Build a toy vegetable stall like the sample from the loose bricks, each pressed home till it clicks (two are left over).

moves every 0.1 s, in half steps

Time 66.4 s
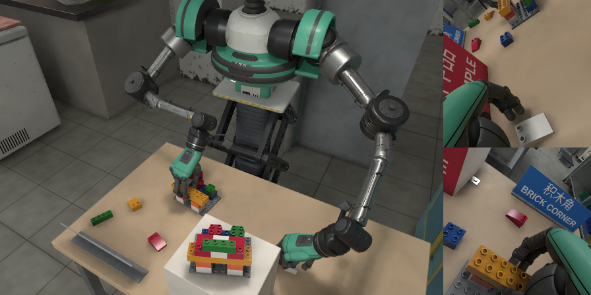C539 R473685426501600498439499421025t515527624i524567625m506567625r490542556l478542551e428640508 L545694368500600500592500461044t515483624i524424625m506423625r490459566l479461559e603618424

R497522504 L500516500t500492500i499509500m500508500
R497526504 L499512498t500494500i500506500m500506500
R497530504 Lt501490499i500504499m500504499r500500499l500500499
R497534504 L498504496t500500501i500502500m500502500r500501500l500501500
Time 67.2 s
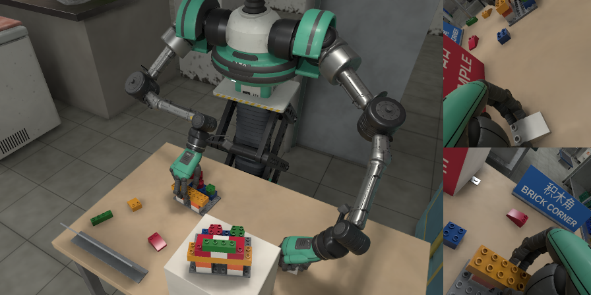C539 R473686426501600496439498421025t515527624i524567625m506567624r490542556l478542551e428641509 L545697368500600500592500461028t515476624i523433625m506432625r490460566l479461559e602619424

Lt504464485i498517494m499516493r500500497l501499497
Lt504464485i498519494m499518493r500500497l501500498
Ll500500498
L497502495r500500497l500500498
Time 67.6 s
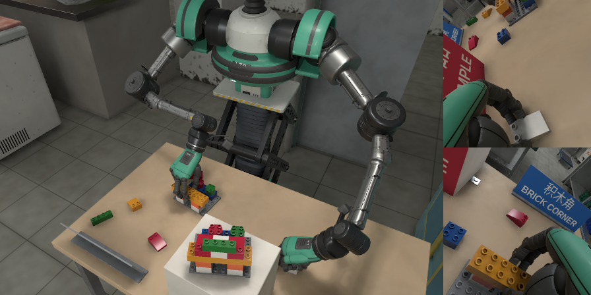C539 R473686426501600496439498421025t515527624i524567625m506567624r490542556l478542551e428641509 L545697368500600500592500461025t515473624i524433625m506433625r490460561l479460556e602619424

Lt503466486i497518494m499517493r500500497l500500498
Lt503469488i497516495m499515494l500499498
Lt503471490i498514496m499514495r500499497l500499498
Lt503473491m500513495l500499498
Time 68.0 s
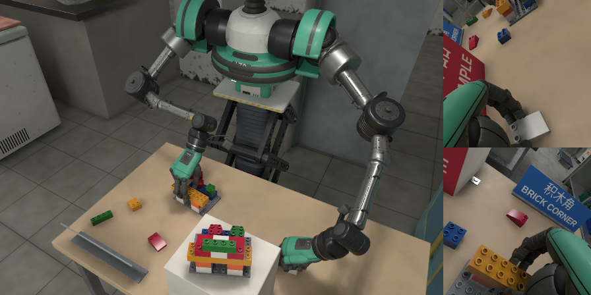C539 R473686426501600496439498421025t515527624i524567625m506567625r490542556l478542551e428641509 L545697368500600500592500461026t515473624i523433625m506433625r490460558l478460553e601619423

R497522504t502519494i499490497m500491497 L496490500t502474491i499514496l500499498
R498508501t500499500i500499500m500499500 L491468505r500499499
R500500500i500501500m500501500 L470454521500504500500l500499499e521474500
R500498500t500499500i500502500m500501500 L441452546500506500500e518474499
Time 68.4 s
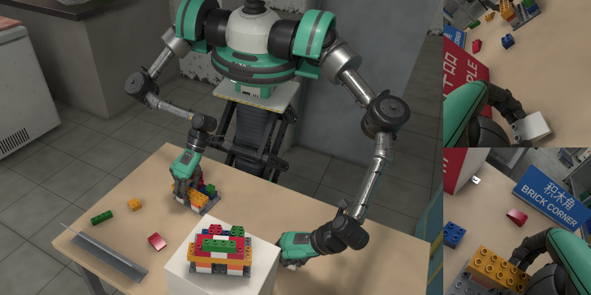C539 R473686426501600498439499421029t515524624i524568626m506568625r490542556l478542551e428641508 L542692370500600499592500460026t515474624i524433625m506433625r490459557l478458551e605616424

Rt500499500i500502500m500502500 L414458568502508499500i498513496r499498499
R500498500t500499500i500503500m500503500 L405466577502510499500
R500490500t500494500i500505500m500506500r500500503l501498502 L402472579500510500500
R497476499t500496500i500504500r500499504l500499503 L402474579501510502500
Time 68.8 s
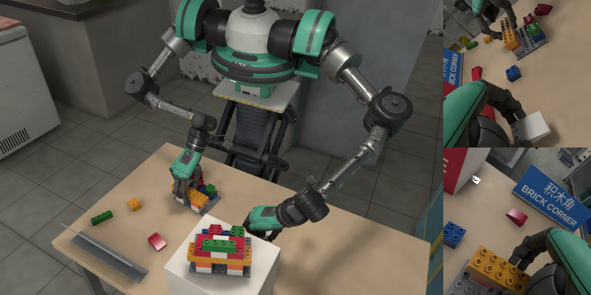C539 R473686426501600498439499421032t515523624i524571626m506571625r490542556l478542551e428640508 L526684383500600500589500454026t515474624i523433625m506433625r490457556l478458551e604615423

R483464502500496500500t500495500i500505500m500506500r500497504l501498505e479480503 L402474579501510502500e469498485
R460458506500486500500t500492501i500508500m500509501r500499505l500499504 L402474579500508500500e460498481
R435464510500478500500m500506501 L401474577500508500500e451500481
R415476512501472502500t500495500m500503500r500500504l500500502 L399474578500510500500
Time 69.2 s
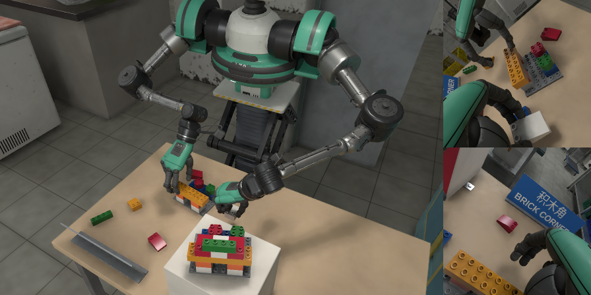C539 R466678427501600498446499416052t515514625i524580626m506581626r490540563l478540557e421635512 L502678401500600500585500448026t515474624i523433625m506433625r490457556l478458551e596615420

R406488512503470501500r500500502 L401472577501510502500
R403494514503468501500r500500502l501500502 L402474579501508502500
R407494514500470500500r500500502 L406480574498508501500e425502488
R418496513500472500500 L410490570498508501500e423500492
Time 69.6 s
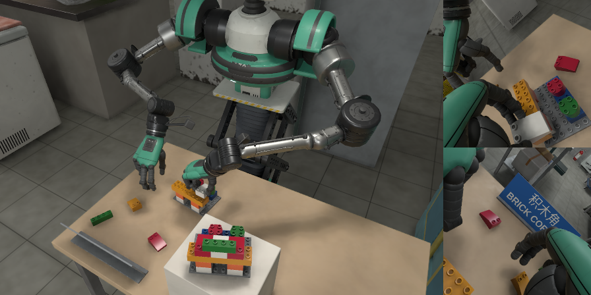C539 R446675430500600500466500406054t515512624i524581626m506581625r490540565l479540559e411625527 L481673418500600500582500442026t515474624i523433625m506433625r490457556l478458551e581616417

R433498511500480500500 L431506554500506500500
R454498507500488500500 L463524529
R474498503 L490528510
R491498500 L500516500499500503500
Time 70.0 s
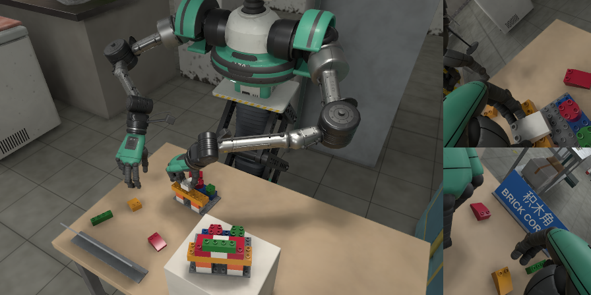C539 R435675431500600500476500403054t515512624i524581626m506581625r490540566l479540559e408621534 L471676426500600500580500440026t515474624i523433625m506433625r490457556l478458551e572618417

hold
R500500500
hold
hold
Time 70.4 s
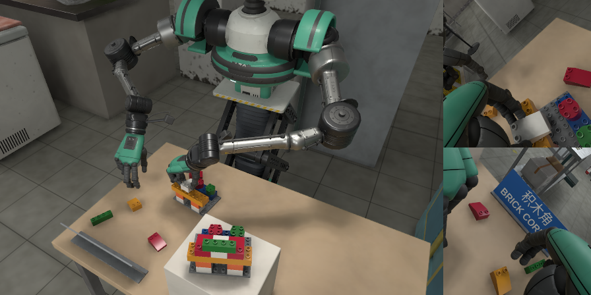C539 R434675431500600500476500403054t515512624i524581626m506581625r490540566l479540559e408620534 L471677425499600499580500440026t515474624i523433625m506433625r490457556l478458551e572618417

hold
L504498503
hold
L501500502
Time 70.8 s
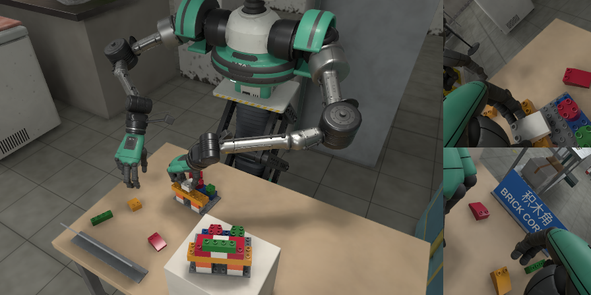C539 R435675431500600500476500403054t515512624i524581626m506581625r490540566l479540559e408620534 L472677426499600499580500440026t515474624i523433625m506433625r490457556l478458551e573618417

hold
hold
L504508498
L505516497501498502500
L504516498
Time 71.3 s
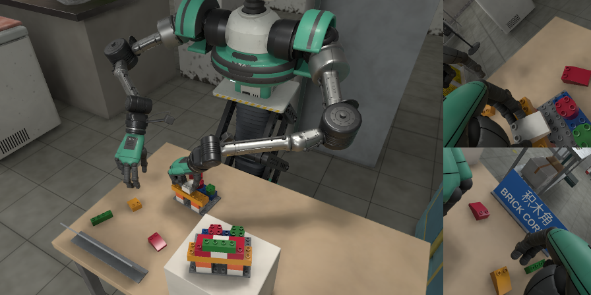C539 R435675431500600500476500403054t515512624i524581626m506581625r490540566l479540559e408620534 L472679425499600500580501441026t515474624i523433625m506433625r490457556l478458551e573619417

L502510499
L500506500
L500508500
L503514501
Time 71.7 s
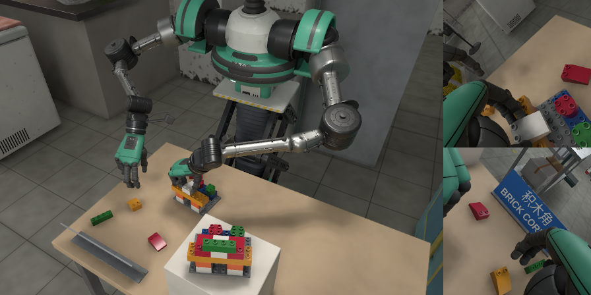C539 R435675431500600500476500403054t515512624i524581626m506581625r490540566l479540559e408620534 L472680425498600500581501441026t515474624i523433625m506433625r490457556l478458551e573620418

L503518501
L504522500
L504522500
L504522500
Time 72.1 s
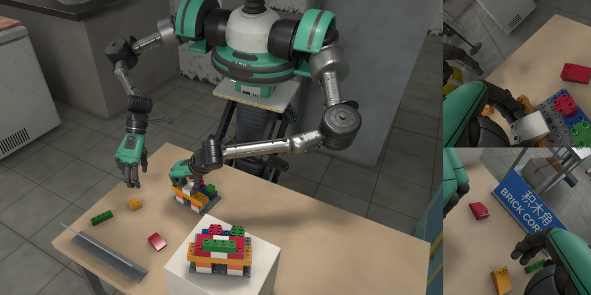C539 R435675431500600500476500403054t515512624i524581626m506581625r490540566l479540559e408620534 L472681425497600500581502441026t515474624i523433625m506433624r490457556l478458551e573620418

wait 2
L502512499t501486496i499506498m500506498
R500502496500496500500 L500504500t500499500i500500501m500501500
R504504482500488500500 L500502500t500501500i500499500m500499500
R512506464500478500500 L500500500t500501500i500499500m500499500
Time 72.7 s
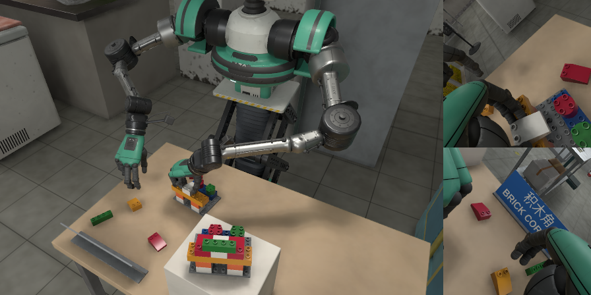C539 R435675430500600500480500402054t515512624i524581626m506581625r490540566l479540559e408621533 L472681425498600500581501441029t515476624i523432625m506432625r490457556l478458551e573620418

R520510441503462501500 Lt500501500i500498500m500498500
R527514421503450501500 L503494501t500502500i500497500m500497500
R531518410500442500500 L507476501t500503500i500497500m500497500
R531520408500440500500 L520454503t500504500r500500501l500500501e522474490
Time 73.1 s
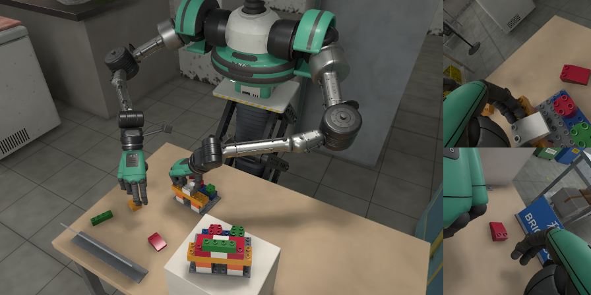C539 R440679415500600502514502401054t515512624i524581626m506581625r490540566l479540559e412623519 L473679425498600500581501441034t515478624i523429625m506429625r490457556l478458551e574620417

R530520406500440500500 L559452511t500508500i500492500m500492500r500502504l501502504
R533520407500440500500 L599462519501500497500t500509500i500491500m500491500r500501503l501503504
R531522415500444500500 L619476521r500502506l500501503
R528524426498448501500 L624486523i500496500m500496500l500500502
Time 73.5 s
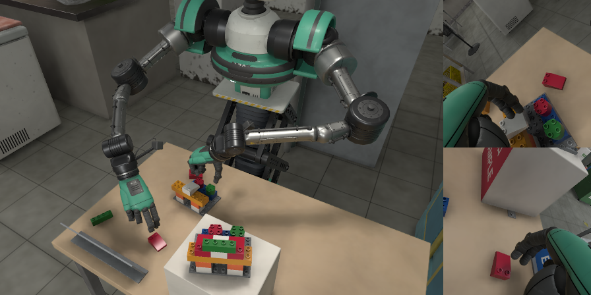C539 R446682398499600503550503413054t515512624i524581626m506581625r490540566l479540559e425624496 L487671428499600499581500441050t515486624i523421625m507421625r490459559l478460554e592614418

R519530451498462501500 L624492523m500498501r500500504l500500502
R511532478498476501500 L623492524r500500502
R502522495 L601494522r500500502l501500502
L570494516r500500502
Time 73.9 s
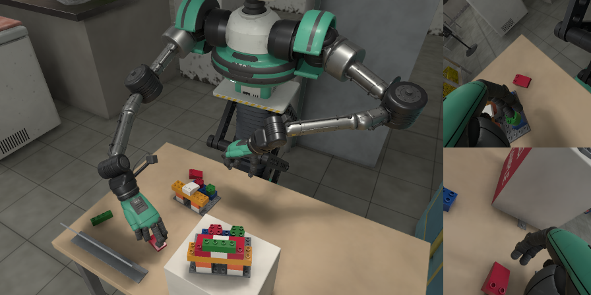C539 R449689389499600502569503428054t515512624i524581626m506581625r490540566l479540559e437624484 L515669433499600499581501441055t515488624i523419625m507418626r490460564l478460557e615608428

R498502501 L538496507l501500502
L514500501r500500501
hold
L500500500501500497500l500501501
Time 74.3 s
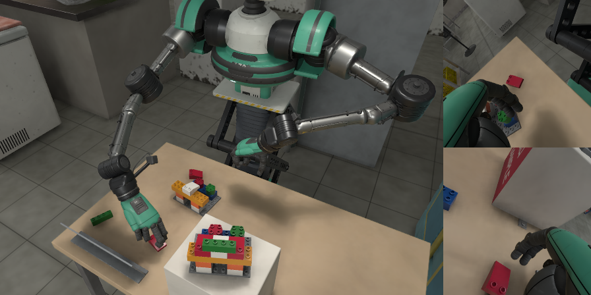C539 R449689389498600502569502428054t515512624i524581626m506581625r490540566l479540559e437624485 L520669433499600500580500441055t515488624i523419625m507418626r490460566l479460559e619607430

hold
hold
R503504501
R507508501
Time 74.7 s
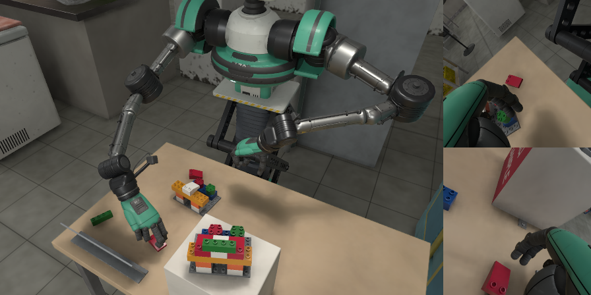C539 R449689389498600502569502428054t515512624i524581626m506581625r490540566l479540559e437624485 L520669434500600500581500441055t515488624i523419625m507418626r490460566l478461559e619607430

R511510503
R509512504
R505522504
R503532501
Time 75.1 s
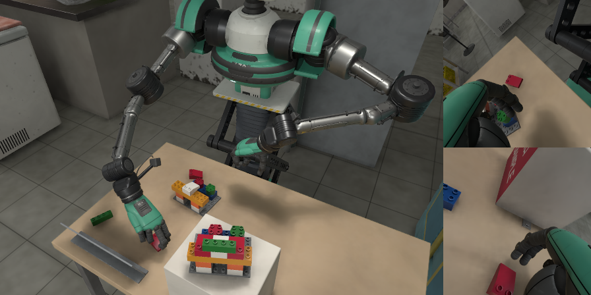C539 R451692389498600502569503428054t515512624i524581626m506581625r490540566l479540559e438626485 L520669434500600500581500441055t515488624i523419625m507418626r490460566l478461559e619607430

R502532499
R500524500t500503500i500497500m500497500
R498516501t500505500i500495500m500495500
R500510500t500505500i500495500m500495500
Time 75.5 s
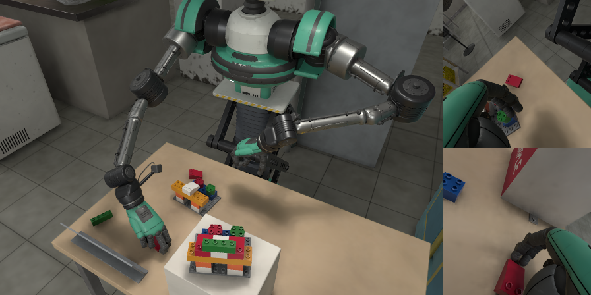C539 R451698389498600502569503428049t515515624i524579626m506579625r490540566l479540559e441627484 L520669433500600500581500441055t515488624i523419625m507418626r490460566l478461559e619607430

Rt500504500i500495500m500495500
Ri500499500m500499500r500500499
Rt501505500i500498500m500499500r500500497l500500498
hold
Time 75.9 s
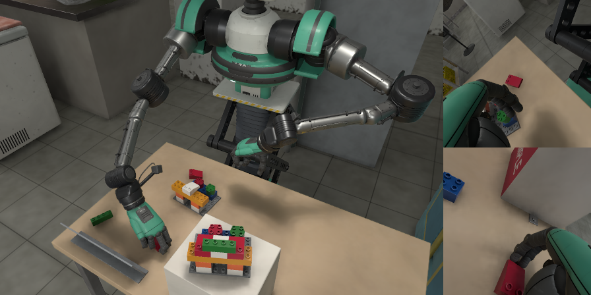C539 R451698389499600501569502428045t515516624i524577626m506576625r490540565l479540559e442627483 L520669434500600500581500441055t515488624i523419625m507418626r490460566l478461559e619607430

Rt501506499i500496499m500497499r500500497l500500497
Rt500506499r500500497 L500500500
Rr500500497l501501498
Rl500501498
hold
Rm500497500r500501498l500500499
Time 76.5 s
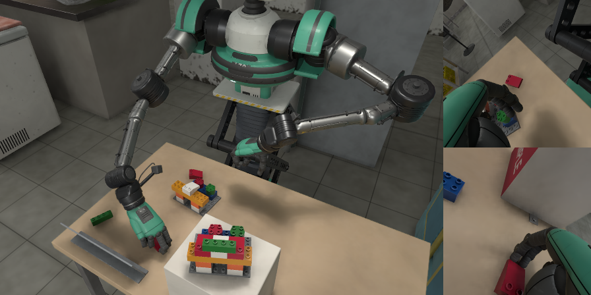C539 R451698389499600501569502428044t515517624i524576625m506576625r490540560l478541554e442627483 L520669434500600500581500441055t515488624i523419625m507418626r490460566l478461559e619607430

R500490504501496502500
R505468509501492502500
R514450517500476500500e473482508
R528446530500450500500
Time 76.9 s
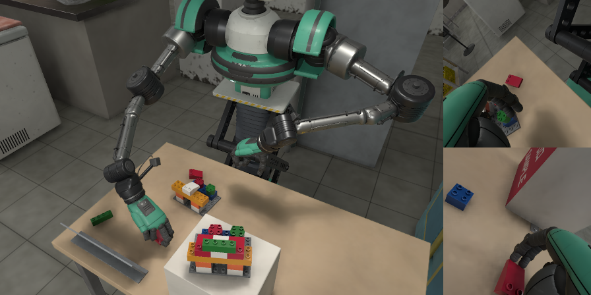C539 R453691392498600501578503437044t515517624i524576625m507576625r490541559l478540554e438626485 L520669433500600500581500441055t515488624i523419625m507418626r490460566l478461559e619607430

R539450542500430500500
R545456548502422499500
R547460549501420497500
R548462551501422497500
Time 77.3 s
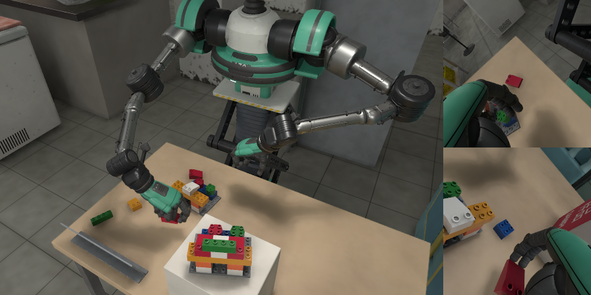C539 R463683401497600500599502488044t515517624i524576625m507576625r490541559l478540554e438622483 L520669433500600500581500441055t515488624i523419625m507418626r490460566l478461559e619607430

R549462553502422499500
R548462554502422499500e514480481
R549464553502422499500e514480481
R549466553502420499500
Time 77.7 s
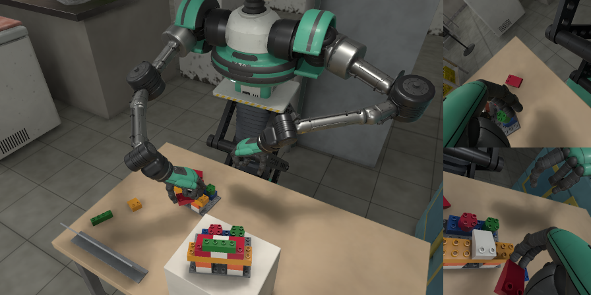C539 R473675412498600499590503543044t515517624i524576625m507576625r490541559l478540554e440619480 L520669434500600500581500441055t515488624i523419625m507418626r490460566l478461559e619607430

R549476553502420499500
R549494553502422499500
R541514541503440501500e520494487
R521532522503470501500e513494491
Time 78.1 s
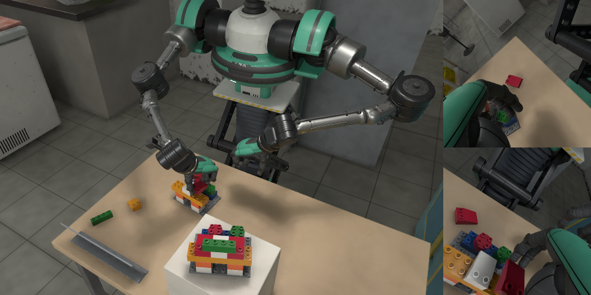C539 R481675421498600498562502578044t515517624i524576625m507576625r490541559l478540554e444618477 L520669434500600500581500441055t515488624i523419625m507418626r490460566l478461559e619607430

R506532506
R501518502
hold
hold
hold
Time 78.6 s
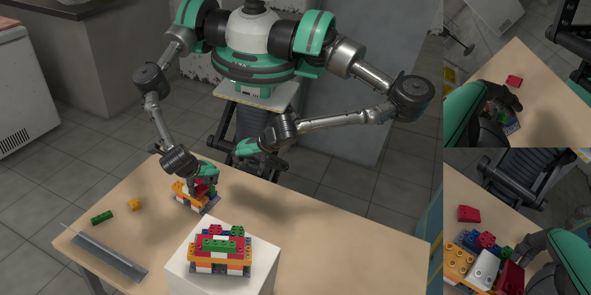C539 R482679422498600499560502580044t515517624i524576625m507576625r490541559l478540554e445619477 L520669434500600500581500441055t515488624i523419625m507418626r490460566l478461559e619607430

hold
R496504502498500496500
R491508505494502494500
R491508505
R493504504498502496500
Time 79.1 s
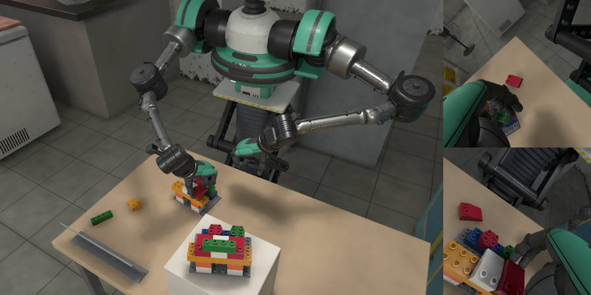C539 R481680423501600497560502580044t515517624i524576625m507576625r490541559l478540554e443620479 L520669434500600500581500441055t515488624i523419625m507418626r490460566l478461559e619607430

R496504502
R498506501499500498500
hold
R500502500
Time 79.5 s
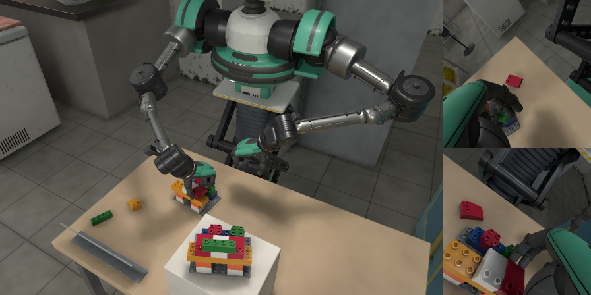C539 R480681423502600496560502580044t515517624i524576625m507576625r490541559l478540554e442621479 L520669433500600500581500441055t515488624i523419625m507418626r490460566l478461559e619607430

R500502500
hold
hold
Rt501505500i499498500r500501500
R501502502499498498500t500502500i500499500m500499500r500501500
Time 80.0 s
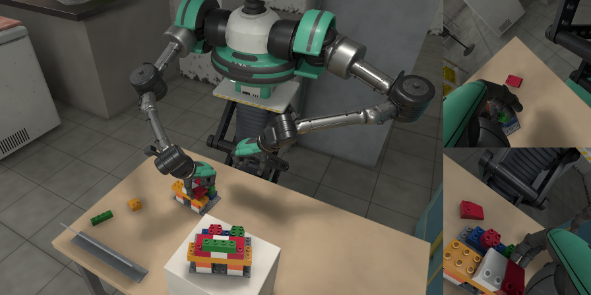C539 R480681423503600496560502580044t515517624i524576625m507576625r490541559l478540554e442621479 L520669434500600500581500441055t515488624i523419625m507418626r490460566l478461559e619607430

R501500502t500499500i500501500m500501500r500499500
R500496500t500499500m500502500r500499500
R498480496498500501500t500498500i500502500m500503500
R494464489496500505500t500498500i500503500m500503500
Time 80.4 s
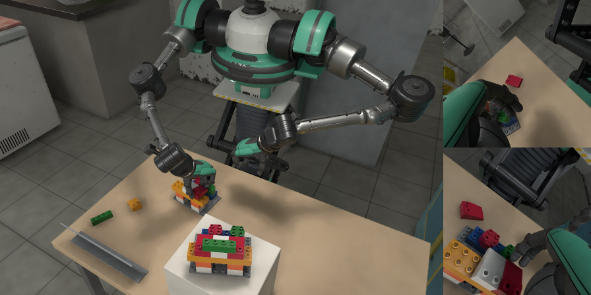C539 R480680423503600495560502580047t515515624i524577625m507578625r490541559l478540554e442620480 L520669434500600500581500441055t515488624i523419625m507418626r490460566l478461559e619607430

R483460477491500512500t500495500i500506500m500506500r500500502l500500501
R476468468487502518500r500500503l501499503
R476486470487502518500m500503500r500500504l501498503
R481504474490502515500r500501503l501498503
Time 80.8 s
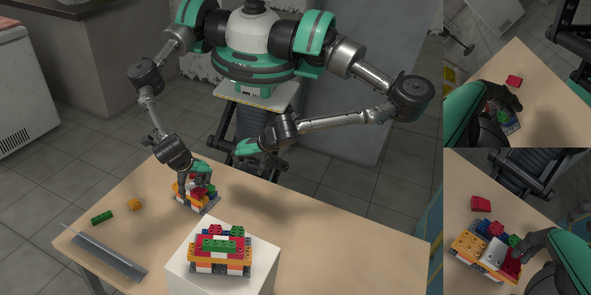C539 R476674417492599488560515579057t515511624i524583625m507584625r490540562l479539556e441615478 L520669434500600500581500441055t515488624i523419625m507418626r490460566l478461559e619607430

R490512485493500508500r500500502l500500502
R494514494r500500502l500500502
R497516499
R496520500r500500502l500500501
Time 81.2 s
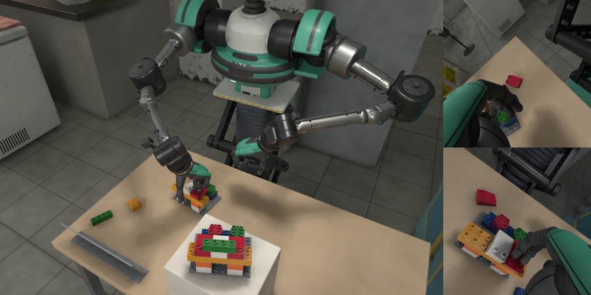C539 R474676415489598485559519579056t515511624i524582625m506582625r490541565l479539559e443615477 L520669434500600500581500441055t515488624i523419625m507418626r490460566l478461559e619607430

R496522500
R495526498i499501501m500502501
Ri499501501
Rm500502502
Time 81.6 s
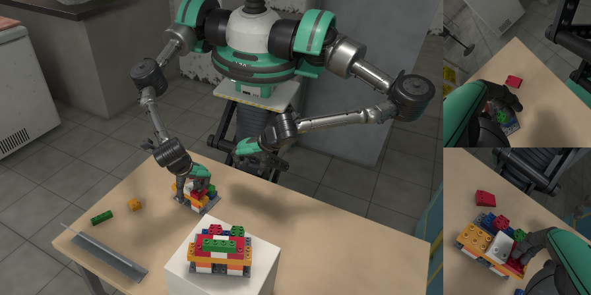C539 R474676415490598486559517579057t515511624i524583625m506582624r490541566l479539559e443616477 L520669434500600500581500441055t515488624i523419625m507418626r490460566l478461559e619607430

hold
hold
R496514497m500503502 L484506504500522500500e473504480
R499506498i500502501 L471510514500544500500
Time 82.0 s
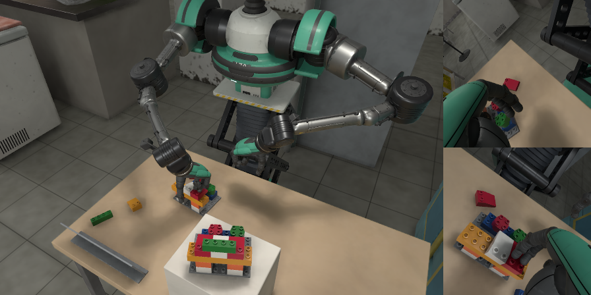C539 R474676415490598486559517579057t515511624i523584626m506582625r490541566l479539559e443616477 L518670435500600499574500433055t515488624i523419625m507418626r490460566l478461559e617607429

R499500498 L460512519500558500500
R499492498e490490503 L457514521500564500500
R496476500498502501500i500499499e488482502 L456512524500566500500
R487460501498508501500t500503500i500501499m500497500 L459512525500566500500
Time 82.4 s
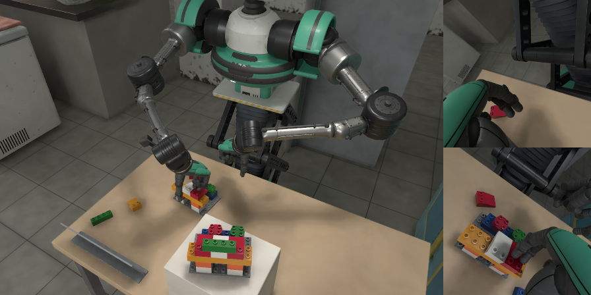C539 R473673414489598485560519578059t515511624i523584626m506585626r490541566l479539559e442614477 L509672440500600499536499407055t515488624i523419625m507418626r490460566l478461559e600613420

R459466500502532499500t500509500i500496499m500490499 L459512525500564500500
R430484497505556497500t500512500i500491500m500487499 L457514526499564498500
R410504494506568494500t500511500i500488500m500487499 L456514524497564499500e396510489
R409516493503570494500t500503500i500488500m500494500 L456516524498566501500e397506495
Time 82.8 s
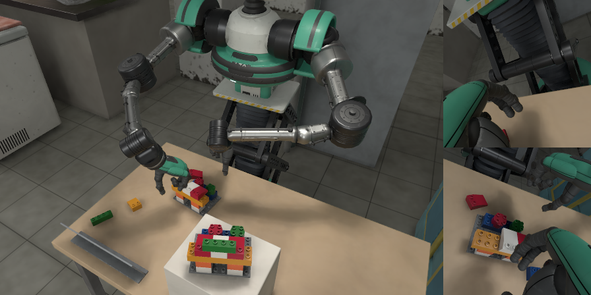C539 R459670414487599493586515549035t515522624i523574625m506571625r490541566l479539559e434613482 L500675445500600498489498401055t515488624i523419625m507418626r490460566l478461559e578617417

R410522494502570495500t500502500i500495500m500496500 L458514523500566500500e399506503
R411522496501568493500t500499500i500501500m500499500 L459514525500564500500e401504511
R411522496501568493500t501509498i500497499m500495498r500500499l500500499 L457514526500564500500
R411522496501568493500t500501500i500497500m500499500r500499500l501500500 L457514526498564501500
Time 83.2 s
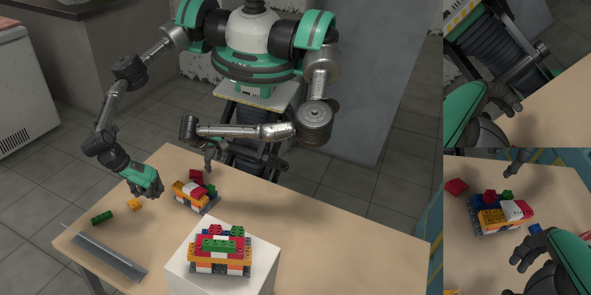C539 R440675413490600500600510500027t515526624i524570625m506567624r490541566l479539559e426616490 L491679450499600499444499417055t515488624i523419625m507418626r490460566l478461559e557618419

R409522497499570494500t500506499i500497500m500497499r500500499 L458514523498564501500
R409522497497570495500t501513497i499493499m500494498r500500497l500501498 L458512523500564500500
R409522497497570495500t500499500i500500501m500502500r499500500l500500501e470506541 L459514525500566500500e417490536
R411522496496568493500i500502500r500500501l500500501e474504539 L459516525498566501500e421484539
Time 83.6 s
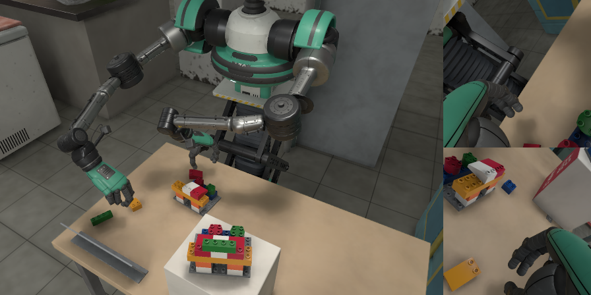C539 R421680413496600503587505451020t515531623i523566625m506565624r490540565l479539559e420619499 L482682456499600499412498453055t515488624i523419625m507418626r490460566l478461559e539617426

R414526497494568494500t499491502m500505502r500500502 L460520522499564503500e432492542
R421530498495566496500 L463524520501562502500e445510546
R444534498496550497500 L476528515500550500500e467522539
R472536499497530499500 L489530508500534500500e482520526
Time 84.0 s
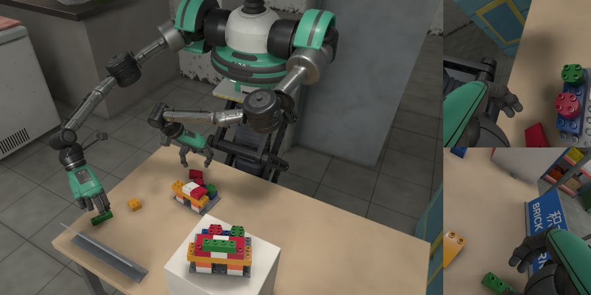C539 R406687412501600501560500420029t515525624i523569625m506569625r490540566l479539560e417621505 L476687459498600500400498491055t515488624i523419625m507418626r490460566l478461559e527618435

R493524499498514501500 L496520502501518502500
hold
R502500499 L500500500498500501500
hold
